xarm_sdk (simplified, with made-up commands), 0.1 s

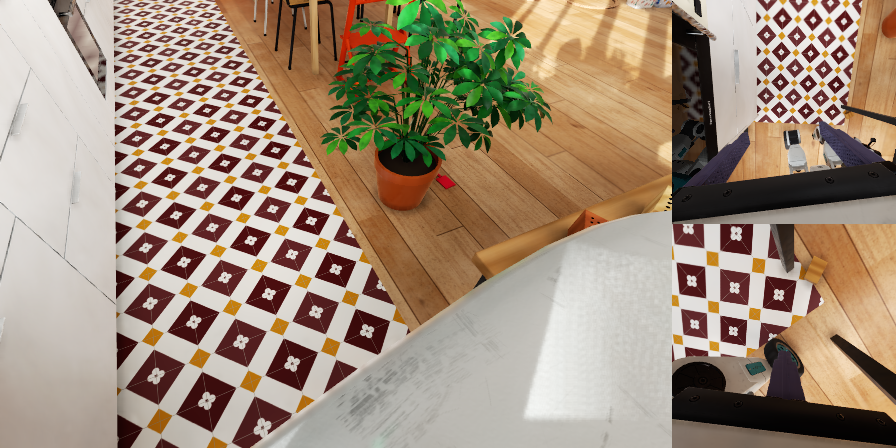R 46 -314 390, 1 12 -99, -82 -57 -8, 0. L 438 161 1099, 0 0 -100, 0 -100 0, 128. Base. Head -34 50. Camera 134 -43 1271, 53 -36 -77, -56 -83 0
right.set_servo_cartesian([45.6, -313.6, 389.9, -175.7, 5.1, -54.9])
right.set_gripper_position(0)
left.set_servo_cartesian([437.7, 161.3, 1098.6, 180.0, 0.0, 0.0])
left.set_gripper_position(850)
base.move(0.0, 0.0, 0.0)
head.move(-34.2, 50.2)

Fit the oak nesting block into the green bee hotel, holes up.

right.set_servo_cartesian([37.8, -316.5, 389.9, -176.8, 5.2, -55.0])
left.set_servo_cartesian([437.9, 161.1, 1098.6, 180.0, 0.0, 0.0])
base.move(0.1, 0.0, 0.0)
